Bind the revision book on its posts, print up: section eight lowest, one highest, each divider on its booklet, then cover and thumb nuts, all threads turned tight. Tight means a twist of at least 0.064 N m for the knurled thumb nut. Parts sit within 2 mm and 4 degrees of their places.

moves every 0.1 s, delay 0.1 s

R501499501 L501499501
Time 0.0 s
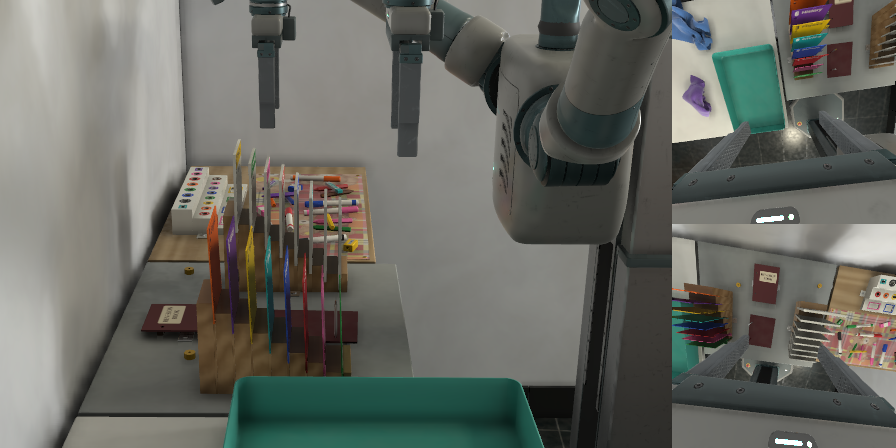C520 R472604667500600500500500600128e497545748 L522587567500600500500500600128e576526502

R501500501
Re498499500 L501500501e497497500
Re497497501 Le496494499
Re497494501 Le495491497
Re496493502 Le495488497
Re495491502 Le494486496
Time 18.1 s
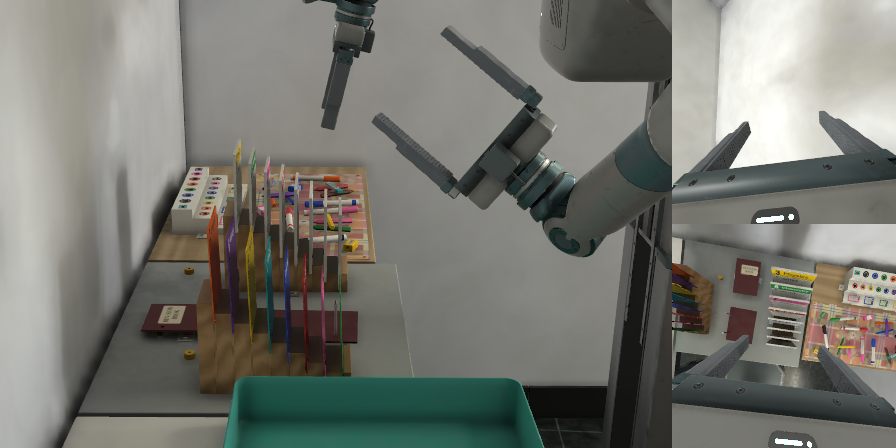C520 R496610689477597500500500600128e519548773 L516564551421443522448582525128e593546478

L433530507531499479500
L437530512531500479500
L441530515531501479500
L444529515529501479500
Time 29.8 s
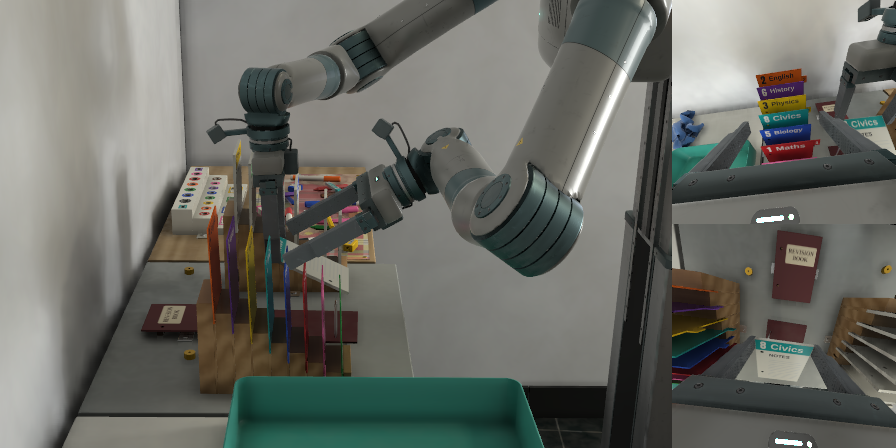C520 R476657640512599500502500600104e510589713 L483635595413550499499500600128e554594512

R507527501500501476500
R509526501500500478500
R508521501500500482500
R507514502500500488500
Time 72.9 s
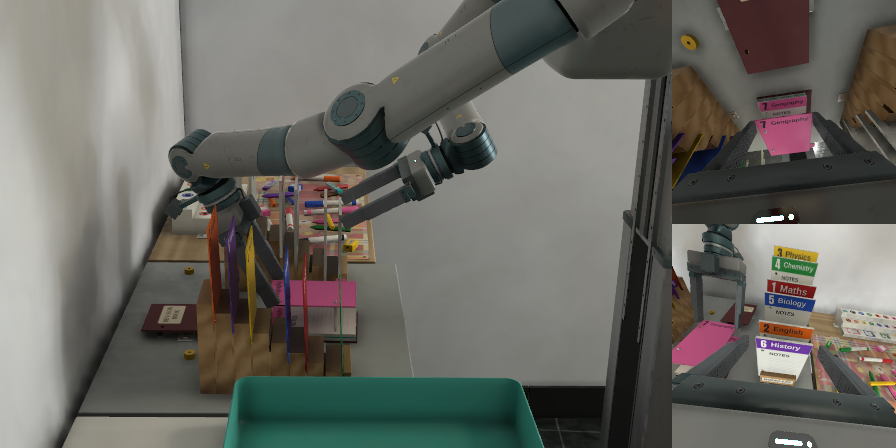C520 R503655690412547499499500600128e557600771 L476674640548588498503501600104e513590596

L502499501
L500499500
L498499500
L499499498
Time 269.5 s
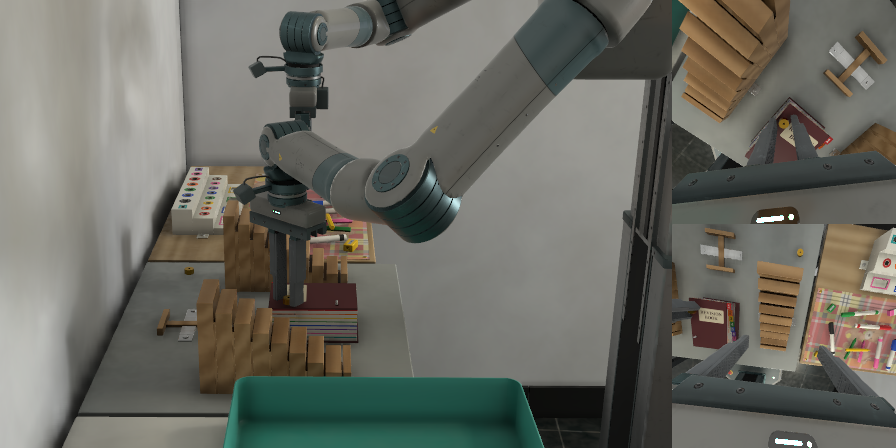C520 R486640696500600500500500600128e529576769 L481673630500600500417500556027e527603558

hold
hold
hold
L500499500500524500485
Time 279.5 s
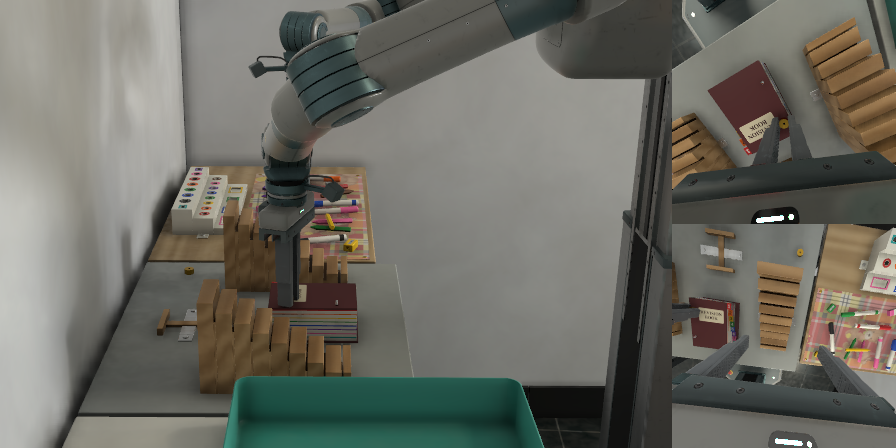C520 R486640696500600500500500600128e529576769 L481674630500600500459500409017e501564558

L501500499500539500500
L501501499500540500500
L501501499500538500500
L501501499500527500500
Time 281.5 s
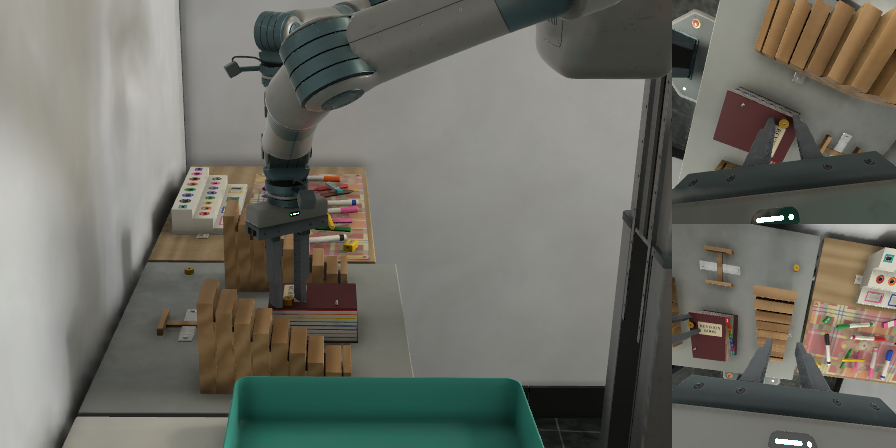C520 R467641698501600500500500600034e523574764 L481674630501600500416500446034e499560561

R435500505 L501481495
R439506505 L502470486
R446514505 L504462477
R462526503 L505457465500500501500
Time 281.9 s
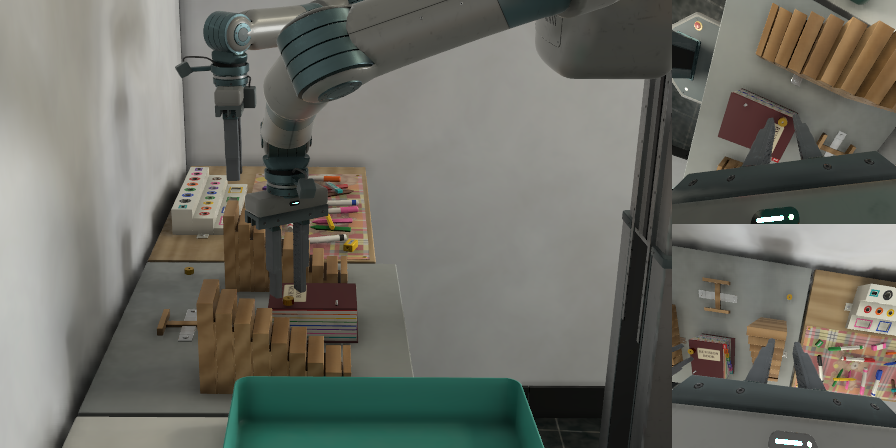C520 R449643700502600499500501600034e514572754 L481666626500600500416500446034e498554555

R476536502501500502500e491509476 L506456456
R489545501e498514481 L506455450
R496548500 L506456448
R500549500 L506460447
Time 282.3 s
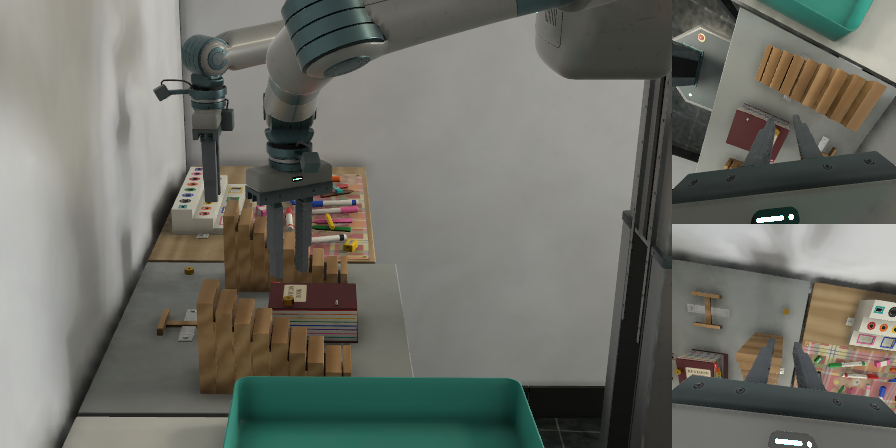C520 R442656701501600500500500600034e512576747 L483651611499600500416499446034e502543538

R501548500 L506466447e522471453
R501542500 L506476447e525477454
R501534500 L506484447e526482458
R502523500 L506492447
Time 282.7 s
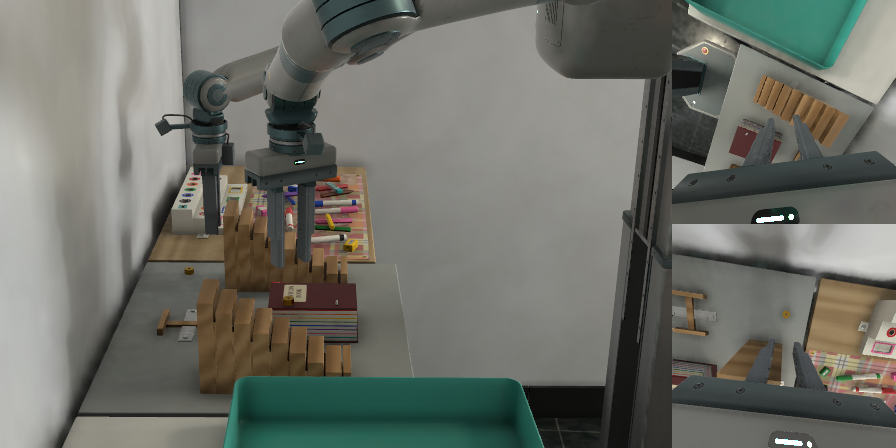C520 R442671700501600500500500600034e514582741 L484642593499600500416499446034e510534522

R501514500 L506496449
L505498456
L505499464500500500500
L503499475
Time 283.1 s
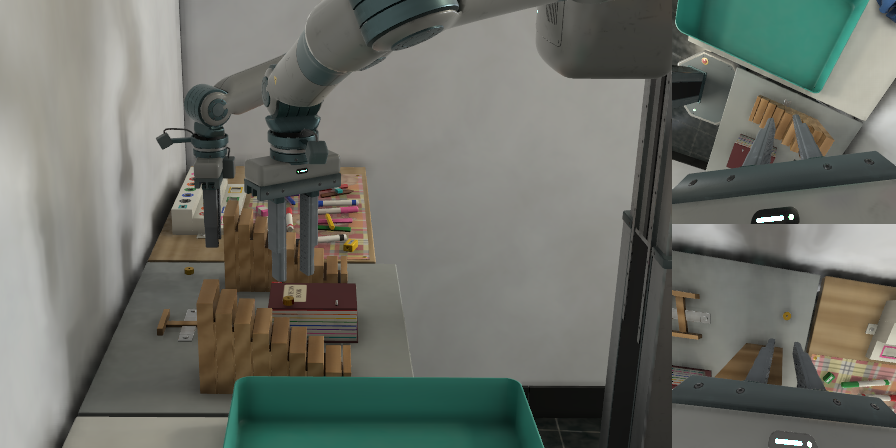C520 R442675700500600500500500600034e514583740 L486641577499600500416500446034e520532510

L502499485
hold
L501499498
hold
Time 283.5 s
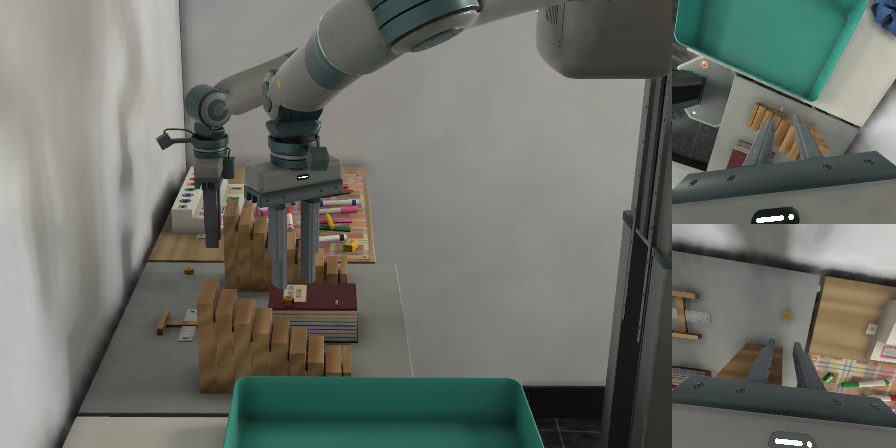C520 R442675700500600500500500600034e514583740 L486641573499600500416500446034e522532508

hold
hold
R502499501
R502499502 L501499502
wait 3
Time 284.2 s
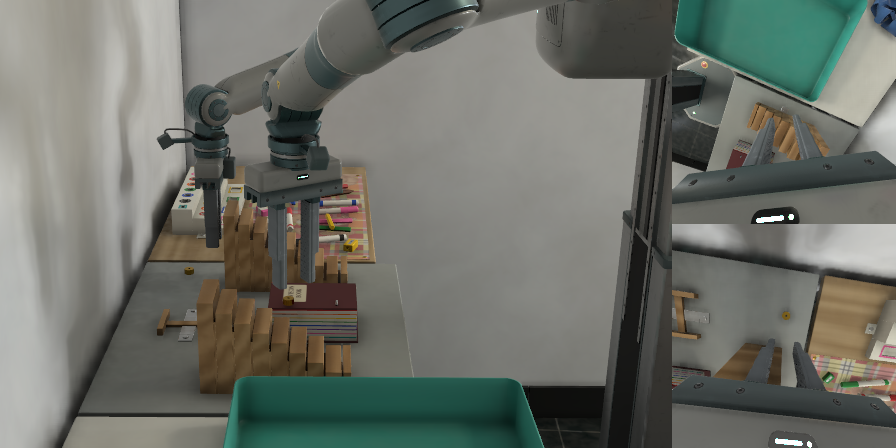C520 R442675701500600500500500600034e514583740 L486641574499600500416500446034e522532508

hold
B503500500
B513500500
B524500500
R498501500 B529500500
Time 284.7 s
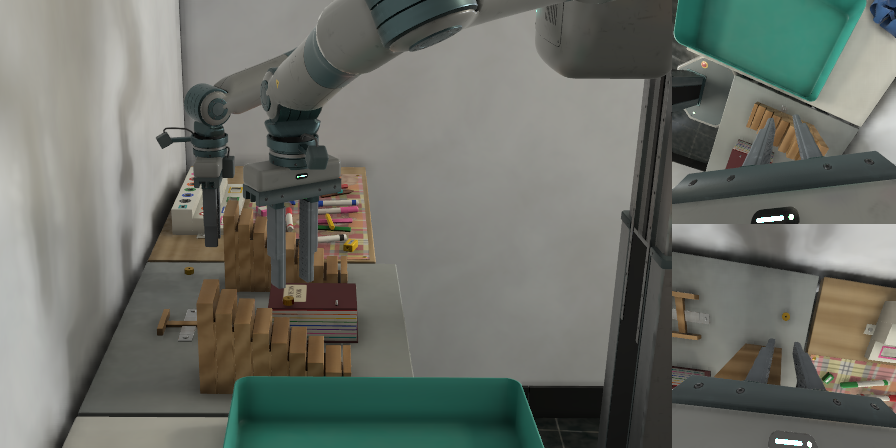C520 R440674701499600500500500600034e509583740 L484640574499600500416499446034e517532508

B526500500
L501500501 B517500500
hold
hold
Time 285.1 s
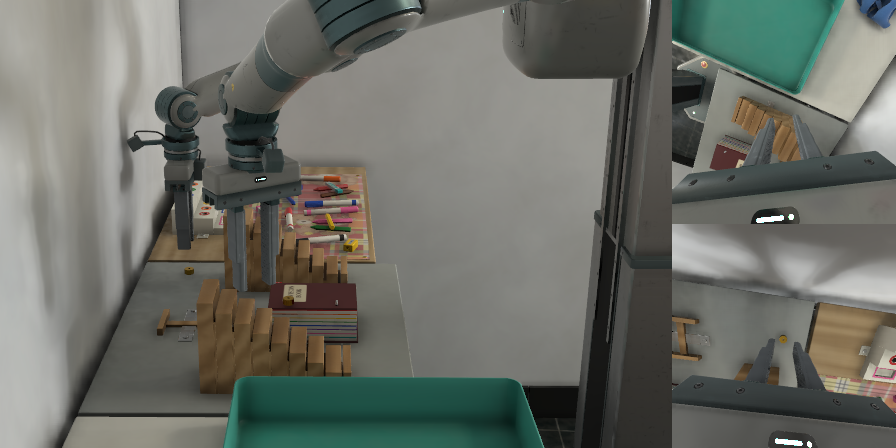C520 R427676700501600500500500600034e501583741 L471642574500600500416500446034e509532508

hold
hold
hold
hold
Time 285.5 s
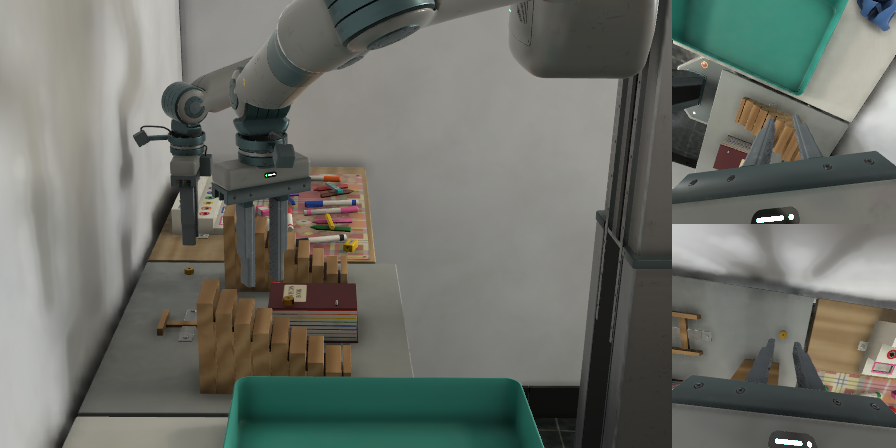C520 R431674701500600500500500600034e502583740 L475640574499600500416499446034e509532508

hold
hold
hold
hold
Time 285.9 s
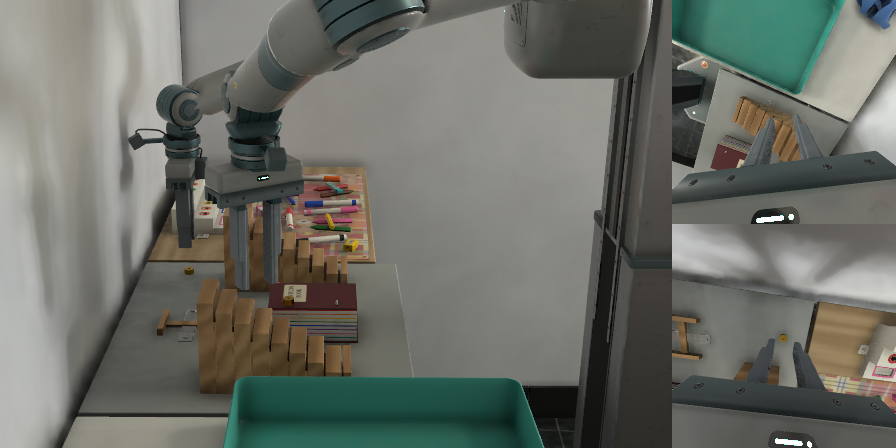C520 R430675701500600500500500600034e502583740 L473641574499600500416500446034e509532508

hold
hold
hold
R501503500
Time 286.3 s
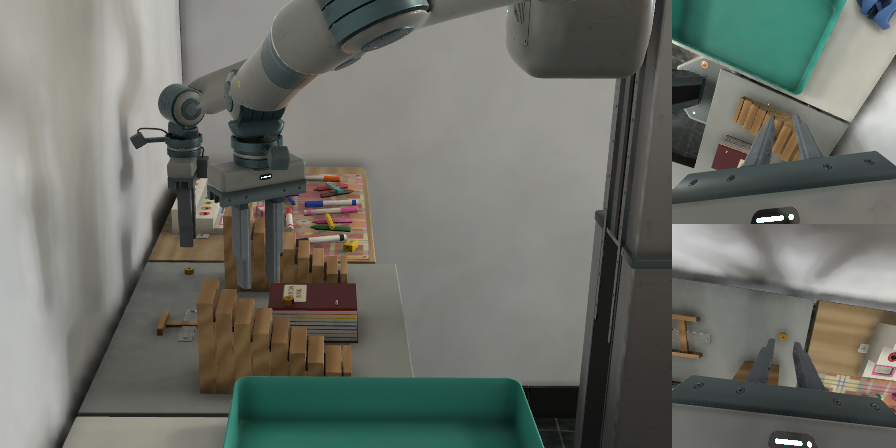C520 R430675700500600500500500600034e502583740 L473641574499600500416500446034e509532508

R502507500
R502516500
R501524500
R501528499
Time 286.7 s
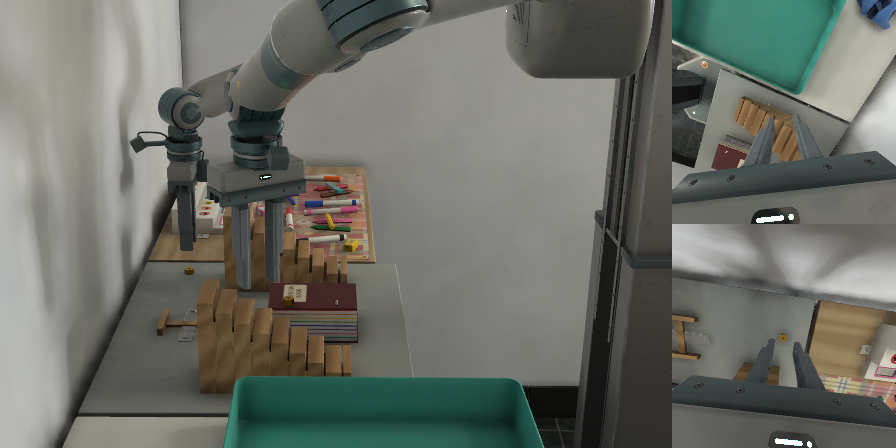C520 R430678700500600500500500600034e502585738 L474641574499600500416500446034e509532508

R501528499
R501524499
R501518500
R501511500
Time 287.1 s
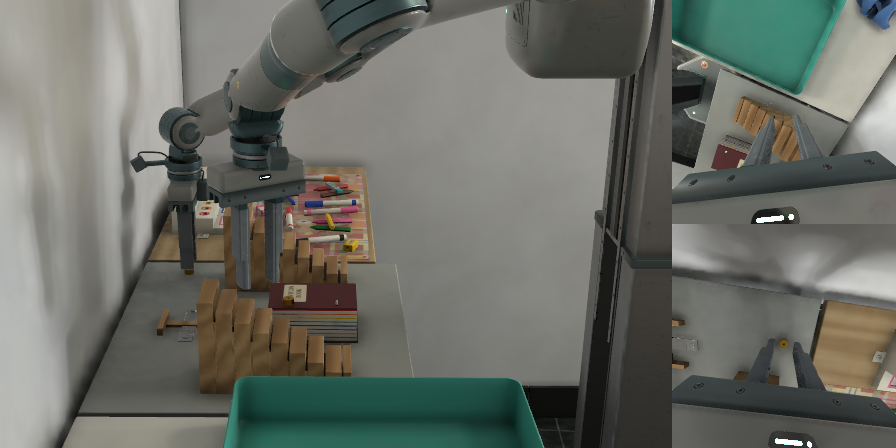C520 R430688700500600500500500600034e502589732 L473641574499600500416500446034e509532508

R501505501
hold
hold
hold
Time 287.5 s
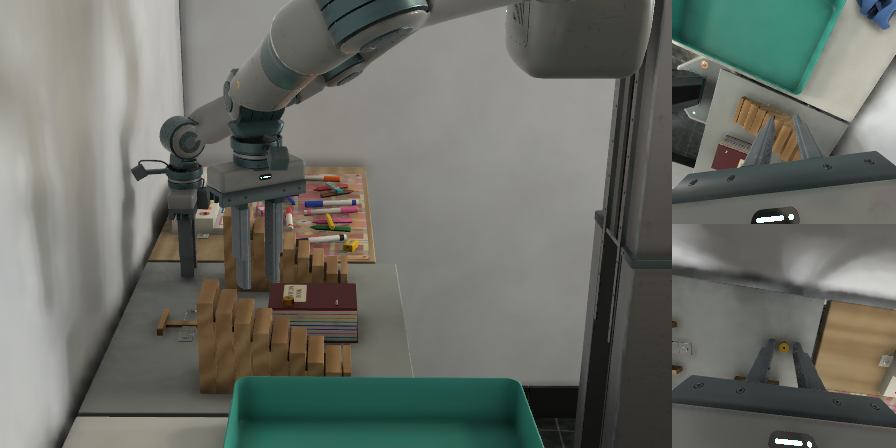C520 R430690700500600500500500600034e502589731 L473641574499600500416500446034e509532508

R501499500500500500477
hold
hold
hold
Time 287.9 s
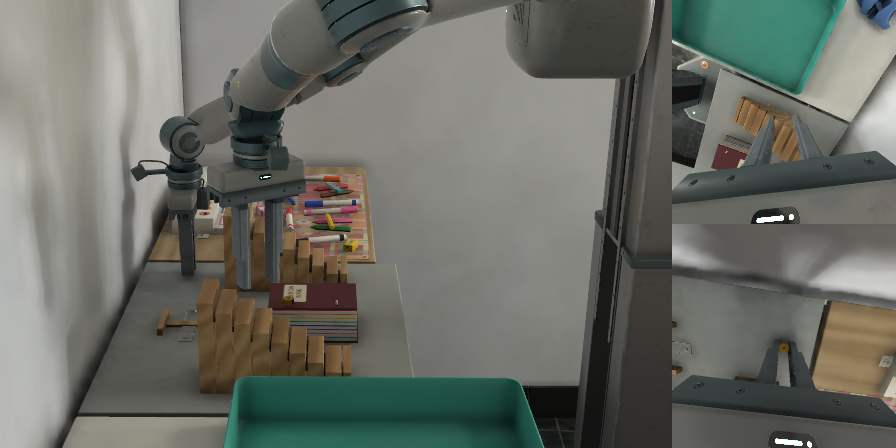C520 R429690700500600500500500600017e502589731 L473641574499600500416500446034e509532508

hold
R502498501
R502490501
R502477501
R501462500
R501450501
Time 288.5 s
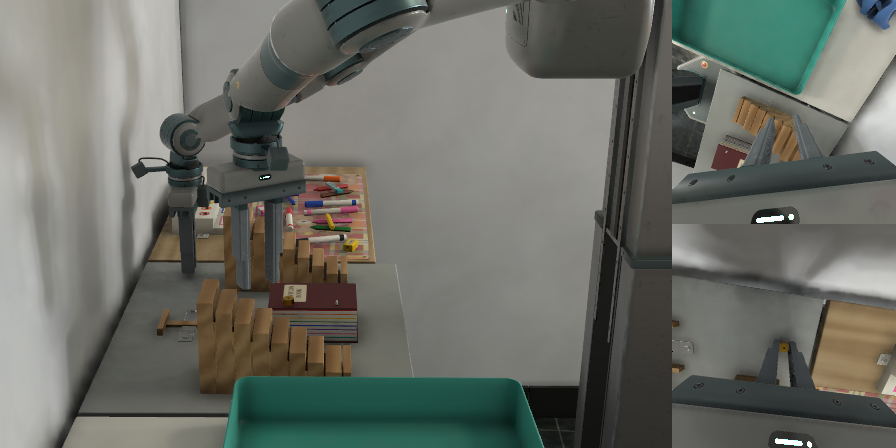C520 R430684700500600500500500600017e502587735 L473641574500600500416500446034e509532508

R501443501e494477524
R501440501
R502440501500499499500
R503439499500498499500
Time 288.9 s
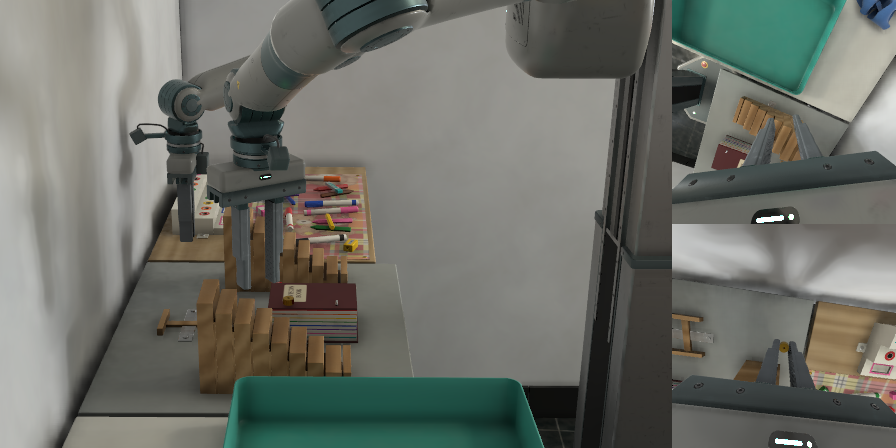C520 R429668700499600500500500600017e501580744 L473641574499600500416500446034e509532508

R507442495500491500500
R515447488500479500500
R525458478500463499500
R534472470500448499500e496486506
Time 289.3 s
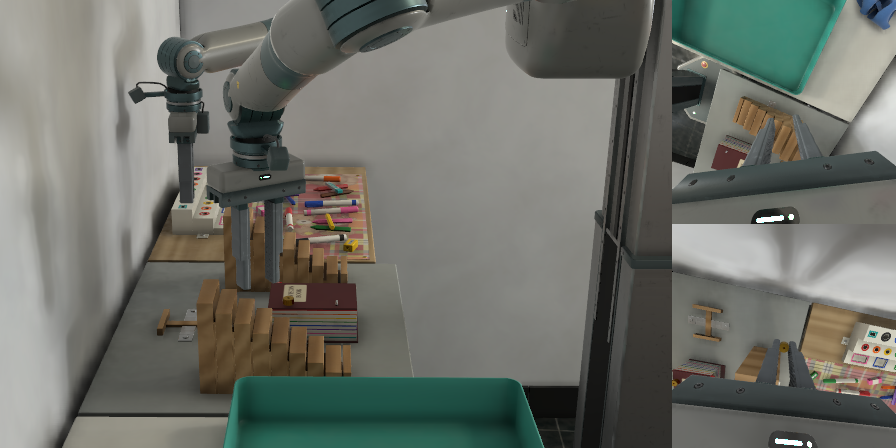C520 R433647697499600500479499598017e500573750 L473641574500600500416500446034e509532508

R539485463500439499500e496490502
R542494461500434499500e495493498
R543498460500432499500e494495495
R543499460500431499500
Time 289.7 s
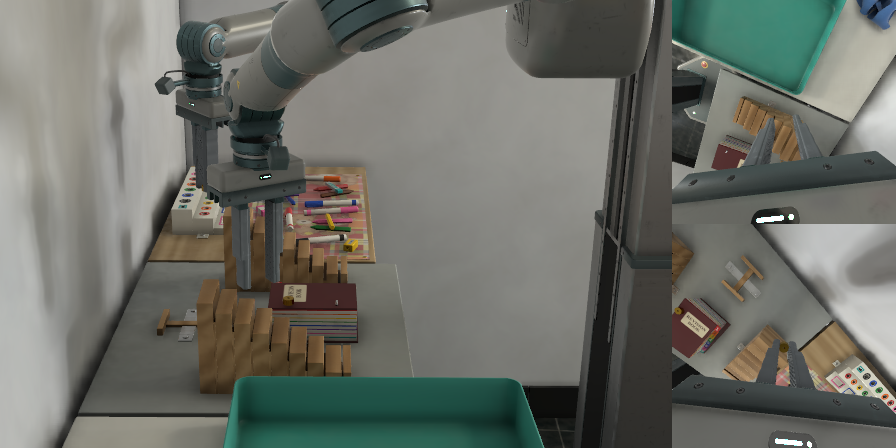C520 R444644686499600501425499566017e499570751 L473641574500600500416500446034e509532508

R544499459500431499500
R544499459500431500500
R544499459500431500500
R543499460500431499500
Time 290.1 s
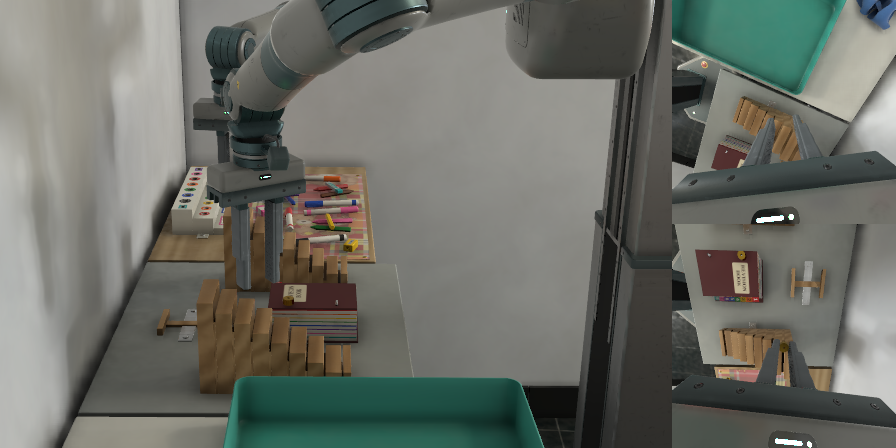C520 R459644672499600501400499492017e496569747 L473641574499600500416500446034e509532508

R543499460500431499500
R543499460500432499500
R543499460500432499500e485491471
R544499460500431499500e484490468
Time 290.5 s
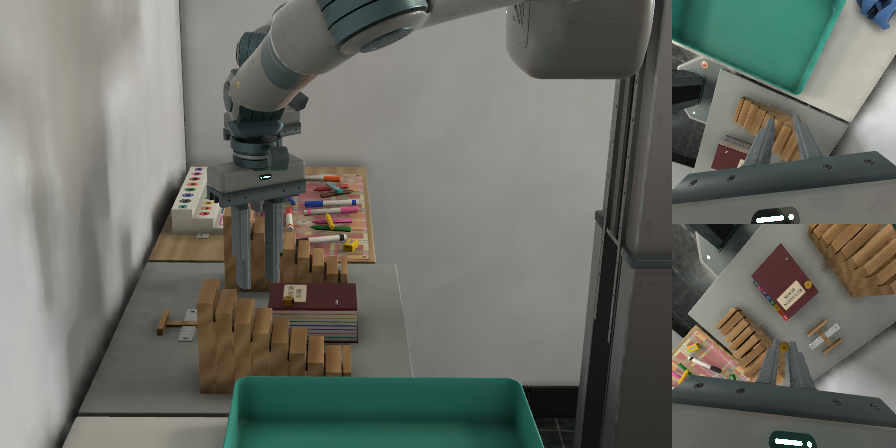C520 R473644658499600500436500423017e492567738 L473641574499600500416500446034e509532508

R543499460499431500500e484488465
R544499460499431500500e485490462
R543502460500432500500e487493459
R543507460500432499500e489496455
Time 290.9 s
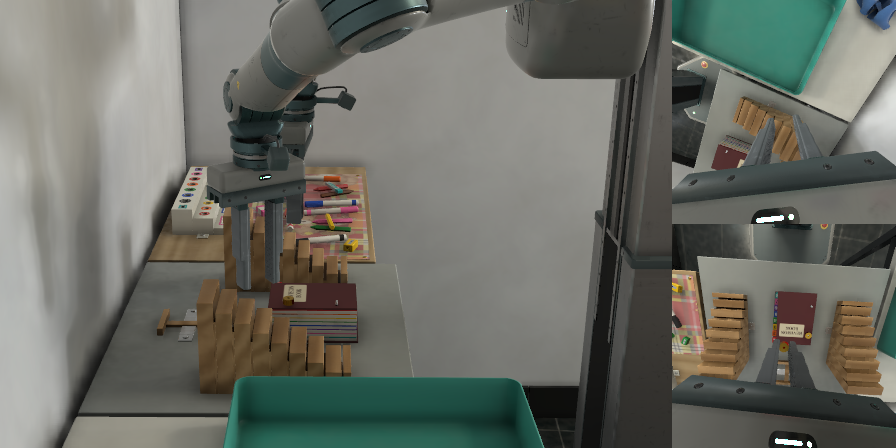C520 R487644644499600500512500401017e487564726 L473641574499600500416500446034e509532508

R539517464500438499500e493501456
R533530470500448499500
R524541480500463500500
R514548489499478500500
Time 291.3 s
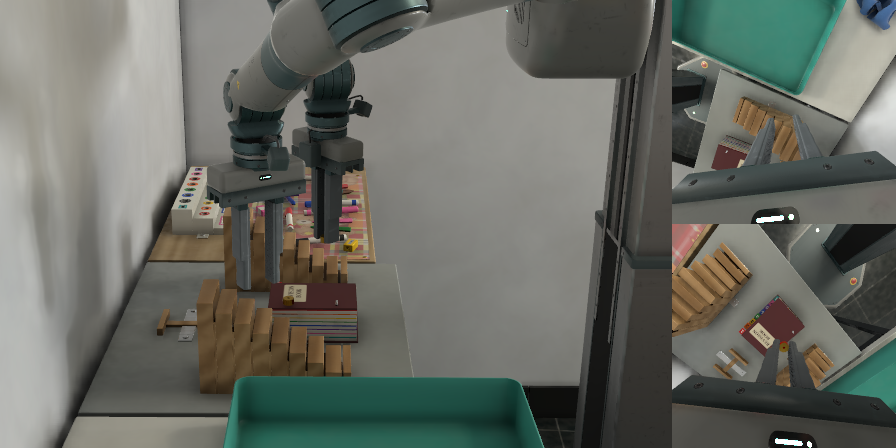C520 R499651632500600501572500431017e485566712 L473641573499600500416500446034e509532508

R506547496
R503542499499496500500
R502532501
R501521501
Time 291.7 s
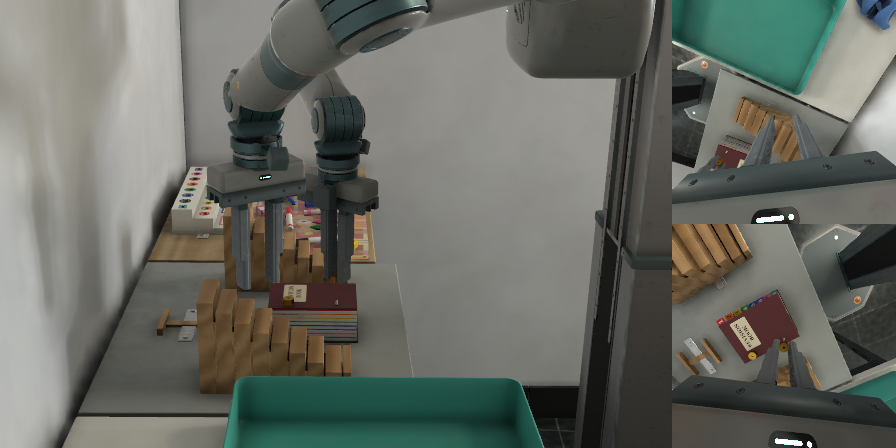C520 R501666630500600500581500441017e489574709 L473641574499600500416500446034e509532508

R501511501
hold
hold
hold
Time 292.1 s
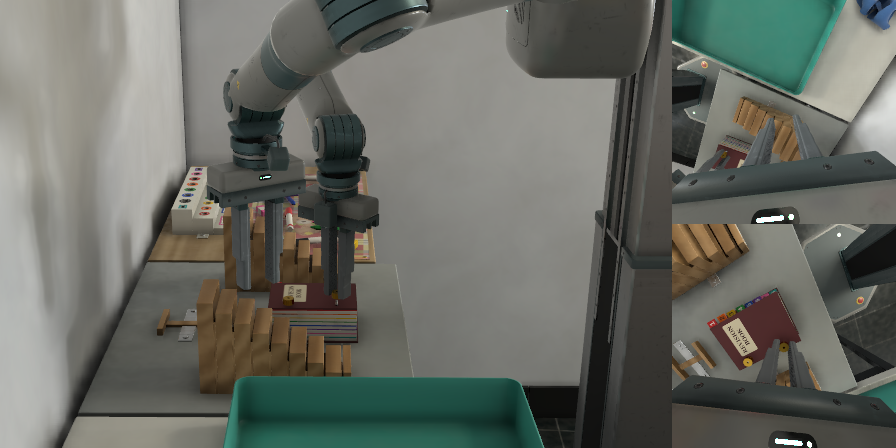C520 R501671630500600500581500442017e489575709 L473641573499600500416500446034e509532508

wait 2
R501500501
R501501501
R501503501
R501503501
R501503501
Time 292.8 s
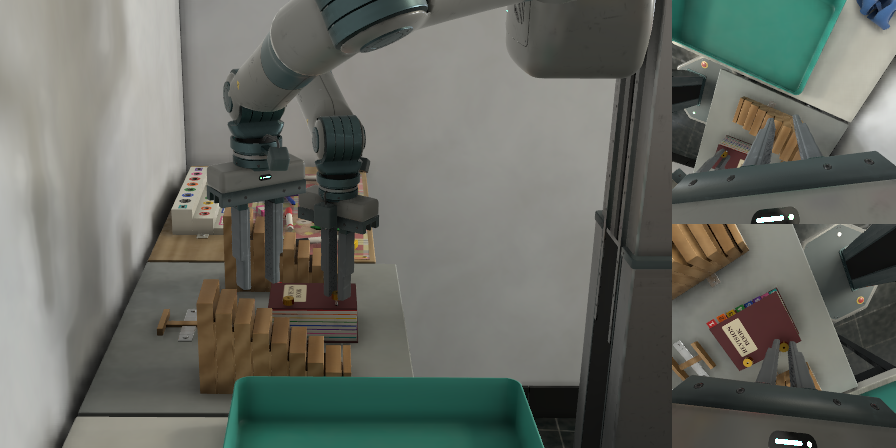C520 R501671630500600500581500441017e490576709 L473641573499600500416500446034e509532508

R501503501
R501503501
R501504501
hold
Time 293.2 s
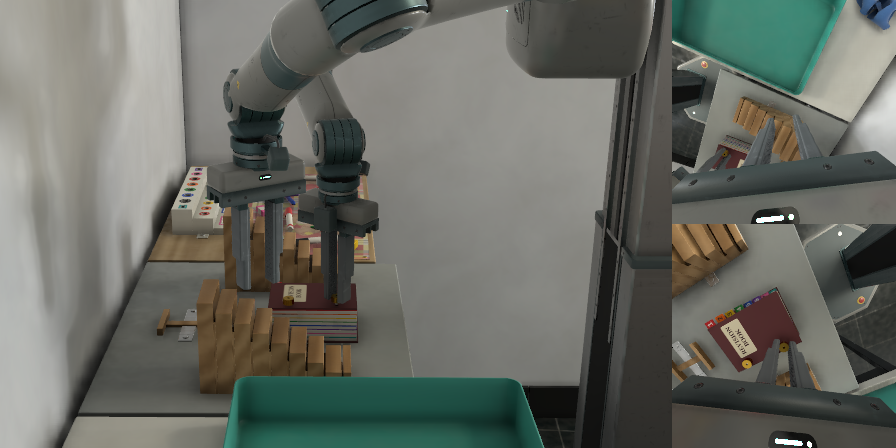C520 R501673630500600500581500441017e490577709 L473641574499600500416500446034e509532508

R501499501
hold
hold
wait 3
R501499501500504500500
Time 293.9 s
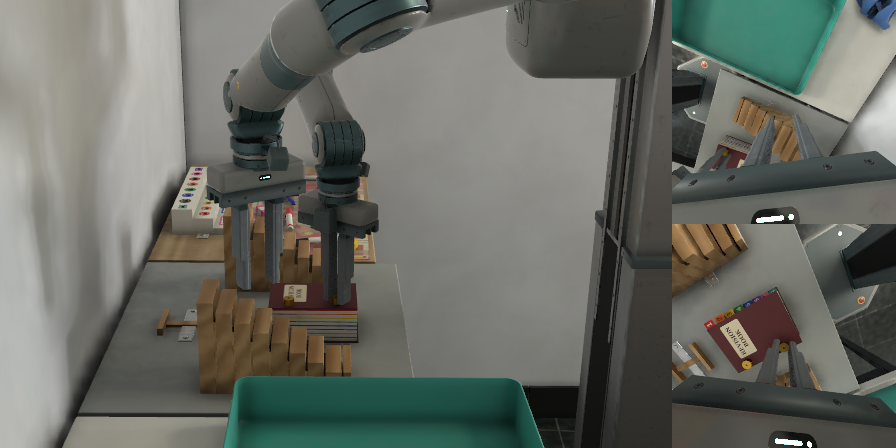C520 R501673630500600500581500441017e490577709 L473641573499600500416500446034e509532508

R501499501500524500500
R501499501500546500500
R501499501500562500500
R501499501500569500500
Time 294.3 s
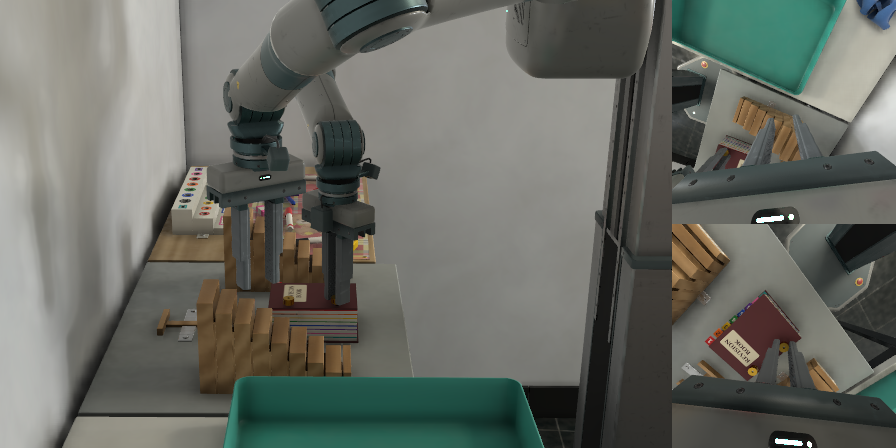C520 R501673630500600500551500414017e493582711 L473641573499600500416500446034e509532508

R501499501500571500500
R501499501500572500500
R501499501500572500500
R501499501500573500500
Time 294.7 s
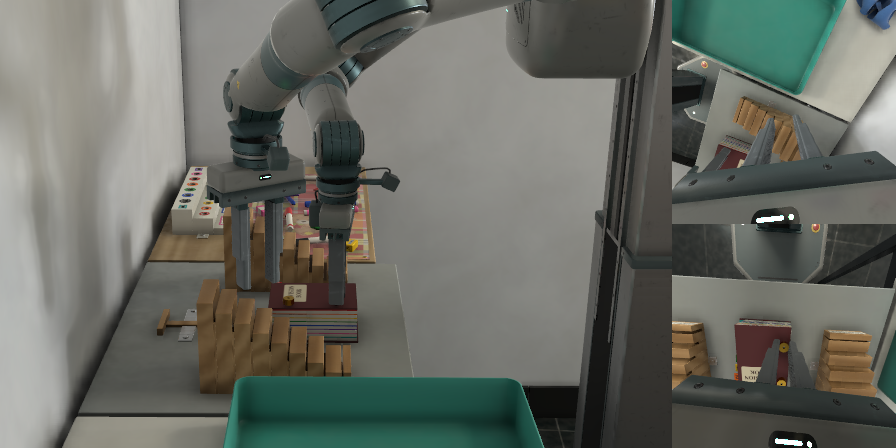C520 R501673630500600500471500404017e501592714 L473641573499600500416500446034e509532508

R501499501500573500500
R501499501500572500500
R501499501500572500500
R501499500500572500500
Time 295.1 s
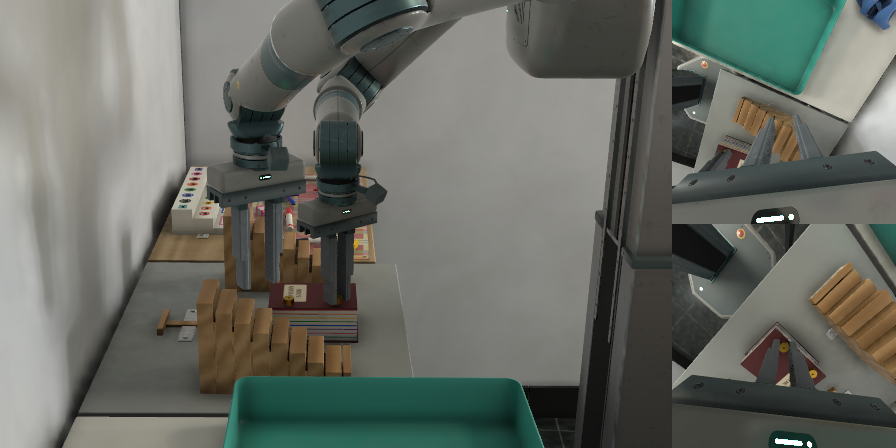C520 R501673630500600500409500458017e510603714 L473641573499600500416500446034e509532508

R501499500500572500500
R501499500500572500500
R502499501500572500500
R502499501500573500500
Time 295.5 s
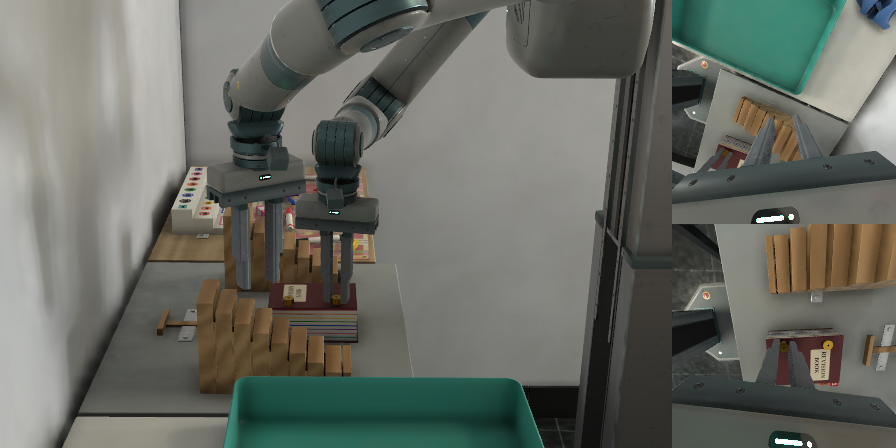C520 R501673630500600500413500549017e522613712 L473641573500600500416500446034e509532508

R502499501500573500500
R502499500500572500500
R502499500499572500500
R501499500499572500500
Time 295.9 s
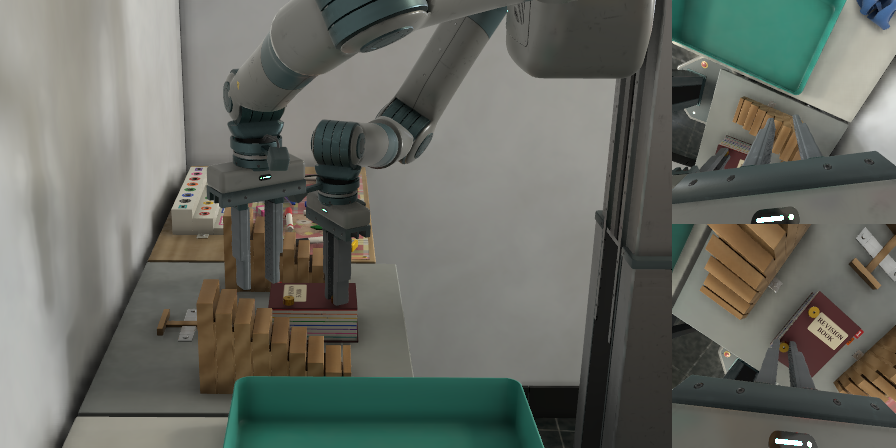C520 R501673630500600500468500595017e537622706 L473641574499600500416500446034e509532508

R501499500499572500500
R501499500500572500500
R501499500500572500500e542512464
R502499500500568500500
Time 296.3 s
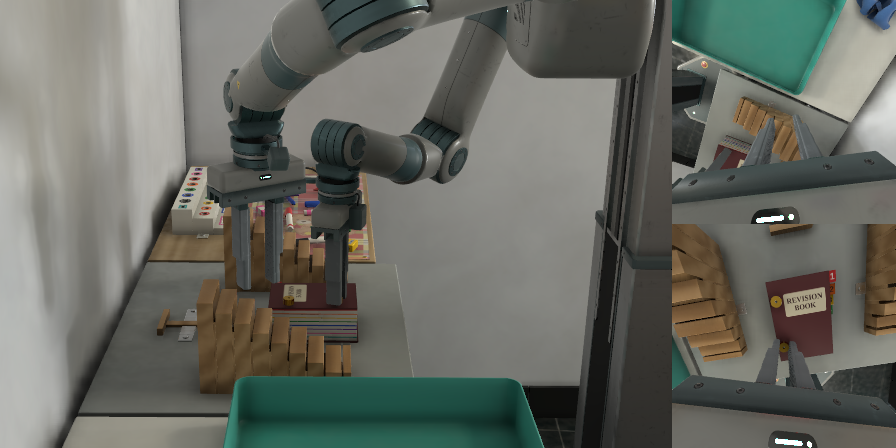C520 R501673630500600500549500587017e552628695 L473641573499600500416500446034e509532508

R502499500499549500500
hold
R501499500500510500500
hold
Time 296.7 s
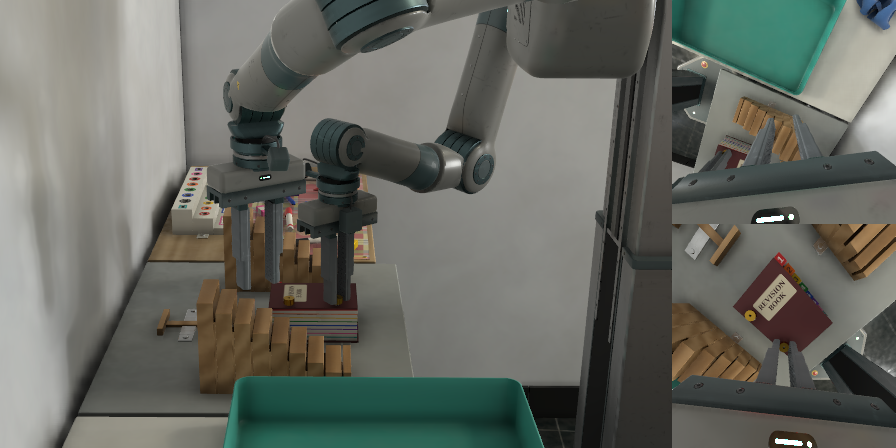C520 R501673630500600500582500558017e559629688 L473641573499600500416500446034e509532508

hold
hold
R501499500500476500510
R501499500499453500500e469495527
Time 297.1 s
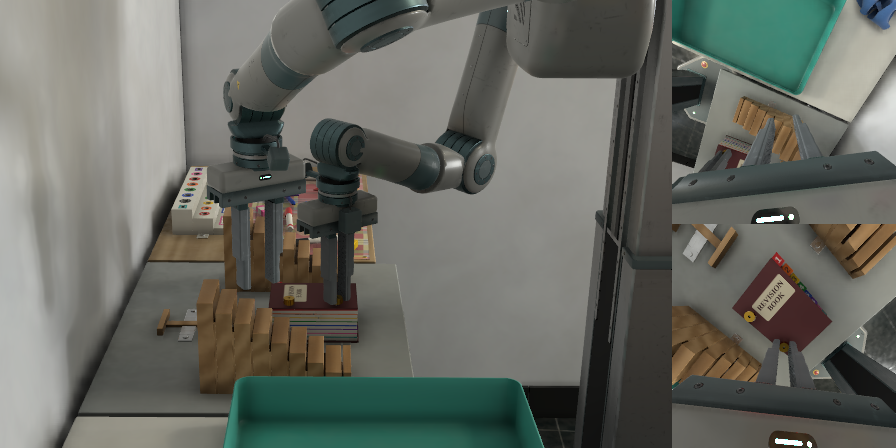C520 R502673630500600500578500562027e558629689 L473641574499600500416500446034e509532508

R500499501500435500500
R500499501500430500500
R501499501500428500500
R501499501499427500500
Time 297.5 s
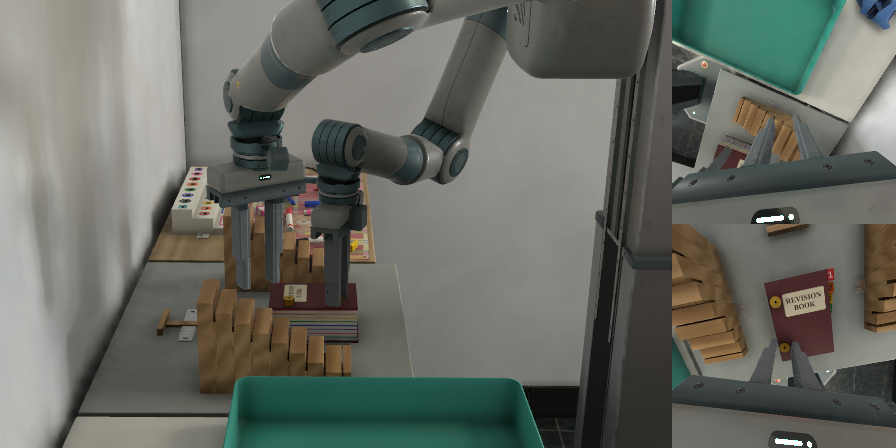C520 R501673630499600500513500599027e545626700 L473641574500600500416500446034e509532508

R502499501499427499500e453477529
R501499501500428499500
R501499502500428499500
R501499502500428500500
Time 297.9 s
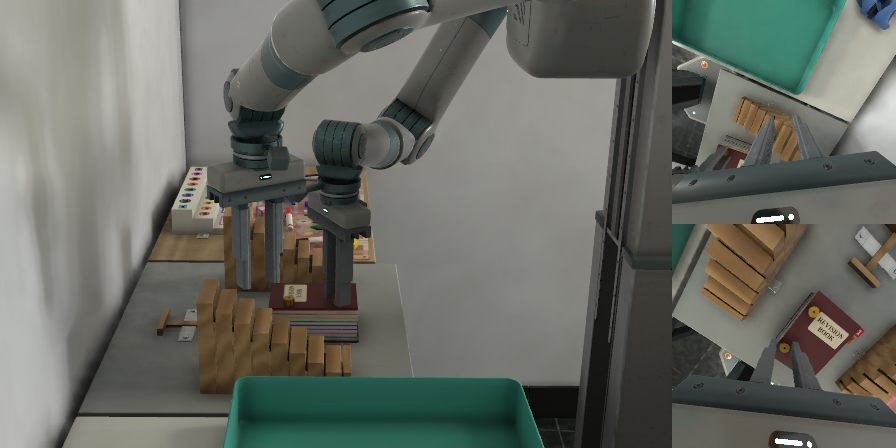C520 R501673630500600500427500568027e530618709 L473641573499600500416500446034e509532508

R501499501500428500500
R501499501500428500500
R501499501500428499500
R501499502500428499500
